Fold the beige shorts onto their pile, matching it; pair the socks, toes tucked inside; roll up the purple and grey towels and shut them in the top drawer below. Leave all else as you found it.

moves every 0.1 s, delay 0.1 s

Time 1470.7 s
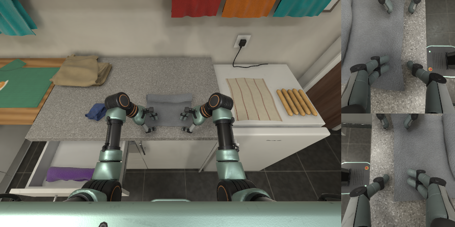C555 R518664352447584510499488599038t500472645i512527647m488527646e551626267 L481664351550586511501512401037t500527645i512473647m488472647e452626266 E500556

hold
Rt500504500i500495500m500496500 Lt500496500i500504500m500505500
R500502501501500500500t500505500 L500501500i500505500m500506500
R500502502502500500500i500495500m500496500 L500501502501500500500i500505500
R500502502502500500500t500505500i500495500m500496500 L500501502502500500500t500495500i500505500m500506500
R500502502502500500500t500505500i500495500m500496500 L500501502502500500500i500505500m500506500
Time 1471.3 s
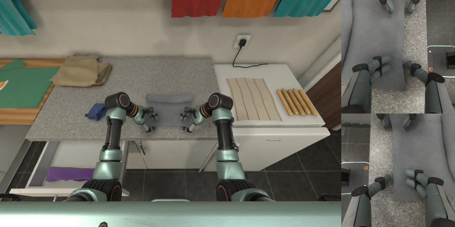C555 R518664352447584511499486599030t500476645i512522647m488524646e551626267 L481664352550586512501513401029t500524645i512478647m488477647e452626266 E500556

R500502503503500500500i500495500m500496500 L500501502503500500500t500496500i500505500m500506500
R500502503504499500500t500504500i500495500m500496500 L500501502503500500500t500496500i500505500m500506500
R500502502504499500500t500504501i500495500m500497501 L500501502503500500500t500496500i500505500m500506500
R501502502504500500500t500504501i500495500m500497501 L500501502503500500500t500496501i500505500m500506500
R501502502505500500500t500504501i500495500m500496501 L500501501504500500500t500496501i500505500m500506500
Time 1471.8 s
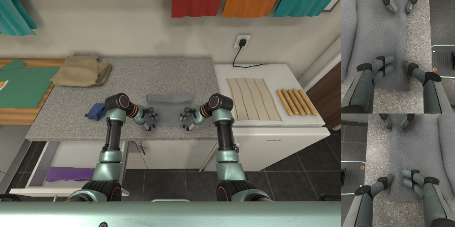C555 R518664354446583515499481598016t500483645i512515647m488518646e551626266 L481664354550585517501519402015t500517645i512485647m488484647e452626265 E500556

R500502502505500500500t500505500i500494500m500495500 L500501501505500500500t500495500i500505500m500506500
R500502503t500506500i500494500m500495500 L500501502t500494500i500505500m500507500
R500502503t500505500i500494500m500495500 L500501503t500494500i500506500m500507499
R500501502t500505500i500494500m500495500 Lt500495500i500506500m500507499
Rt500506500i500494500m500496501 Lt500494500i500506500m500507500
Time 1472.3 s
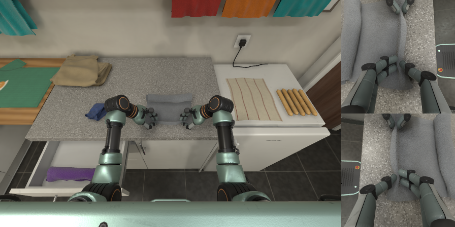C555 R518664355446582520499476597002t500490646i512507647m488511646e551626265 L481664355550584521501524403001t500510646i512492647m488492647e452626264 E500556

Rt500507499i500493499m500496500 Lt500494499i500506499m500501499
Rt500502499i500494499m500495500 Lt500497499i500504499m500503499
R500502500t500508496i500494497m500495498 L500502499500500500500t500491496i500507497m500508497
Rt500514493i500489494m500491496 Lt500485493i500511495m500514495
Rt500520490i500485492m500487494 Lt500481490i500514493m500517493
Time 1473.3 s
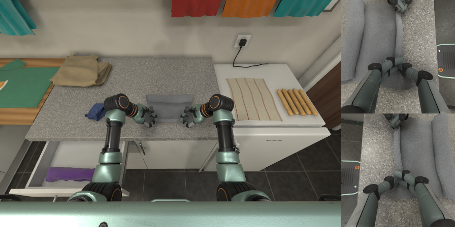C555 R519662356446582520499476597000t500494646i512497644m488509646e551626265 L481662355550584522501524403000t500506646i512504644m488493647e453626264 E500556

R500485501504500501500t500517491 L500485501504500499500
R501486502505500501500 L500486502504500498500
R501487503504499501500 L500487504504501498500
R501488505504499500500 L500487505505501499500
R500487506505500500500 L500487505505500499500
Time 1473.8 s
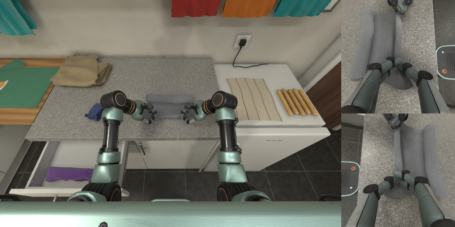C555 R519655358444579525499469595000t500494646i512497645m488509646e552626266 L481655357552581527501531405000t500506646i512503644m488493647e452626264 E500556

R500488505505500501500 L500488505505500499500
R500488505505500501500 L499489506505500499500
R500489507505500500500 L500489507505501499500
R500489508505500500500 L500489507505501499500
R500492506504500500500 L500492506504500499500
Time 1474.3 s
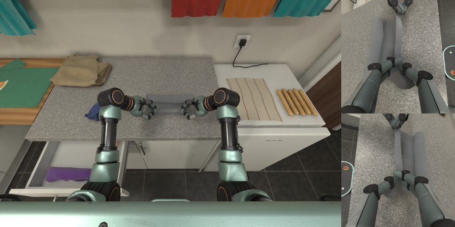C555 R519649362444577532499461592000t500494646i512497645m488509646e551626266 L481649361554577534501539408000t500506646i512503644m488493647e451626265 E500556

R500494504503500500500 L500495504
L500496501501500500500
L500497500501500500500
R500499499 L500499499
hold
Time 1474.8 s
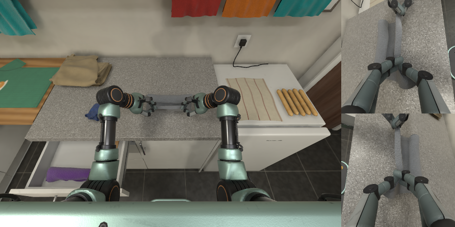C555 R519647363444575534499458591000t500494646i512497645m488509646e551625267 L481647363554576536501542409000t500506646i512503644m488493647e451626265 E500556

hold
hold
B504500500
B515500501
B528500501
B535500501
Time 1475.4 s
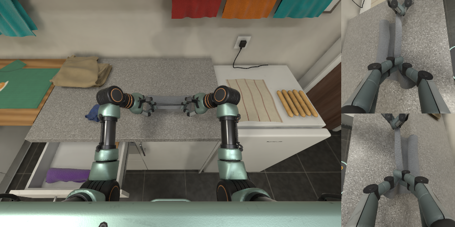C554 R518647365444575535499457590000t500494646i512497645m488509646e551626268 L481647364554576537501543410000t500506645i512503644m488493647e451626266 E500556

B530500501
B517500501
hold
hold
hold
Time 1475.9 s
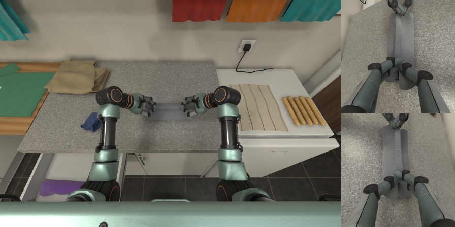C555 R519647363444575535499457590000t500494646i512497645m488509646e551626267 L481647362554576537501543410000t500506645i512503644m488493647e451626265 E500556

hold
hold
hold
hold
hold
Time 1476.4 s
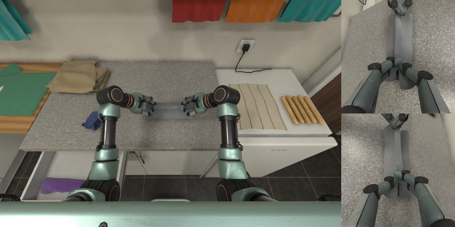C555 R519648363444575534499458591000t500494646i512497645m488509646e551625266 L481648362554576536501542409000t500506645i512503644m488493647e451626264 E500556

hold
hold
hold
hold
R501497501501500500500 L500497501501500500500
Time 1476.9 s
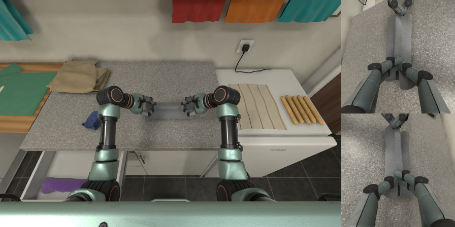C555 R519647363444575534499458591000t500494646i512497645m488509646e551625267 L481647363554576536501542409000t500506645i512503644m488493647e451626265 E500556

R501494500502500500500 L500494501502500500500
R501491501503500500500 L501491501503500500500
R501490502504500500500 L502490502504500500500
R501489503505500500500 L502489504505501500500
R501490503505500500500 L501490504505501500500
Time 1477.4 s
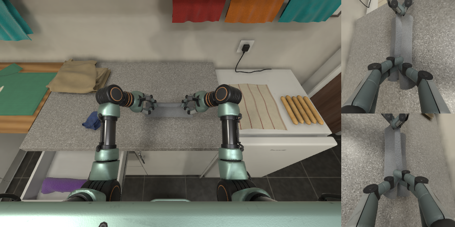C555 R519643365444573539499453588000t500494646i512497645m488509647e551625267 L482643365554574540501547412000t500505645i512503644m488493647e452626266 E500556

R500490504504500501500 L500490504505500500500
R500489504504500501500 L500490504504500500500
R500489504504500500500 L500489504504500500500
R500490504504500500500 L500489504504500500500
R500490504504500500500 L500490504504500500500
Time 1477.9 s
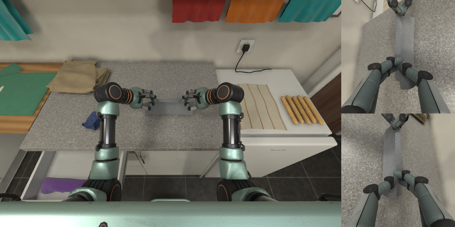C555 R519638368443570544499446584000t500494646i512498645m488509647e551625267 L482638367554571545500554416000t500505645i512503644m488493647e452626266 E500556

R500490504503500500500 L500490505503500500500
R500492504503500500500 L500492504503500500500
R500494503 L500494502
hold
hold
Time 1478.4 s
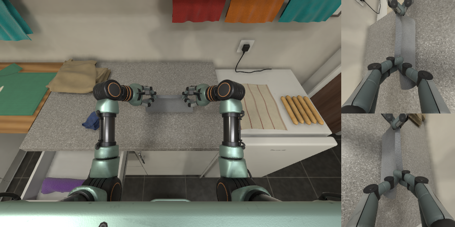C555 R519635370443568546499443582000t500494646i512498645m488509647e551625268 L482635369554569548500557418000t500505645i512503644m488493647e452625268 E500556

hold
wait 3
R500498501 L500498502
R499497504501501499500 L500497505
R499497508 L499497508
R499498510 L499498510
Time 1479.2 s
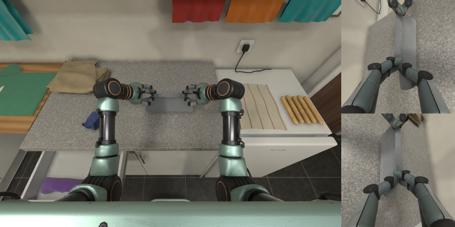C555 R519635372444568547499443582000t500494646i512498645m488509647e550624270 L482635372554569548500557418000t500505645i512503644m488493647e452624270 E500556

R500498511501501499500 L499499511501500500500
R500499511501502498500 L500499511502499501500
R500500510 L501500510
R500501510502501499500 L501500510502499501500
R500502511 L500501511
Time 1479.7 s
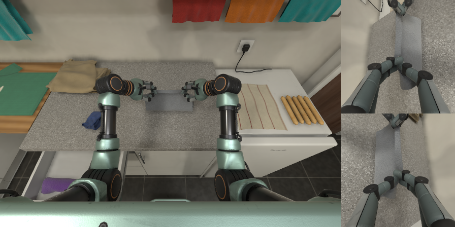C555 R519635378447569550500441581000t500494646i512498645m488509647e550622274 L481635378553568550501559419000t500505645i512503644m488493647e452623274 E500556

R500504510502501499500 L500504510502499501500
R500504510 L500505510
R500505509502500499500 L500505509502500501500
R500505509502500499500 L500505509502500501500
R500506508502501499500 L500506508502499501500
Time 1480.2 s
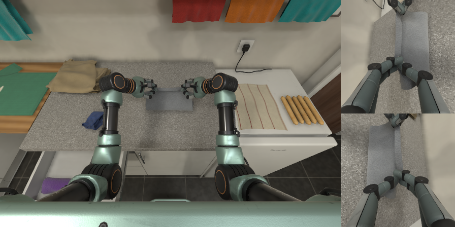C555 R519638384448568552499439579000t500494646i512498645m488509647e550621277 L481638383552568552500561421000t500505645i512503644m488493647e452621276 E500556

R500506509502501500500 L500506509
R500506508502501500500 L500506508502499500500
R501506508502500499500 L500506508502499501500
R500507508502500499500 L500507507502499501500
R500505506 L500505506
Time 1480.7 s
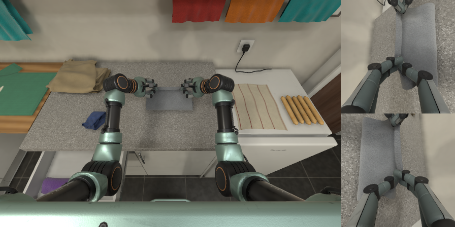C555 R519642389449567555499436577000t500495646i512498645m488509647e551620279 L481642389550567555501564423000t500505645i512503644m488493647e452620278 E500556

R500504503501501500500 L500504504501500500500
R501501501 L500501501501500500500
hold
hold
hold
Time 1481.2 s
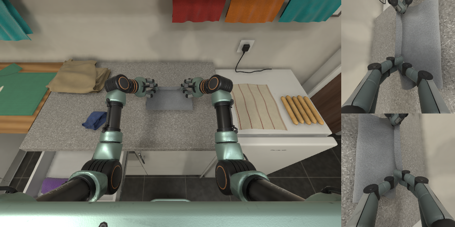C555 R519643390449566555500436577000t500495646i512498645m488509647e551620279 L481643390550566556501564423000t500505645i512503644m488493647e452620279 E500556

hold
R500501500 L500501501
R500504502501500499500 L500504502501500501500
R500506504502500499500 L500506504
R499508505 L500508505502499501500
R500509505502501499500 L500509505
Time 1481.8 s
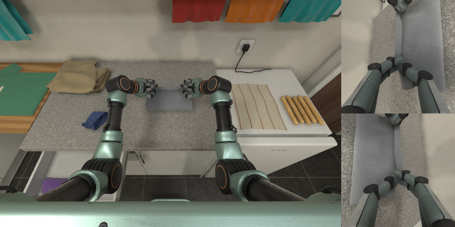C555 R519646392450566556499435576000t500495646i512498645m488509647e551620280 L481646392549566557500566424000t500505645i512503644m488493647e452620279 E500556

R500510505502501499500 L500510504502499500500
R500510503502501499500 L500509504503499501500
R500510503503501499500 L500510503
R500510503 L501511502502499501500
R500510502502501500500 L500510502502499501500
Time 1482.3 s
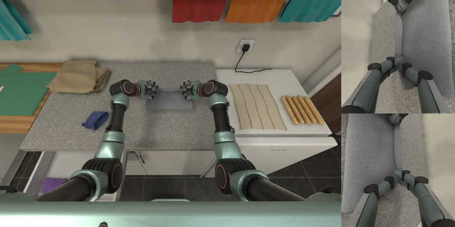C555 R518652395452564560499432573000t500495646i512498645m488509647e551620280 L481652394547564560500568427000t500505645i512503644m488493647e452620279 E500556

R500510502502501500500 L500510502502500500500
R500511501502500499500 L500510502502500500500
R500508501502500499500 L500508501502500500500
R500505500502500500500 L500505499502500500500
L500502499
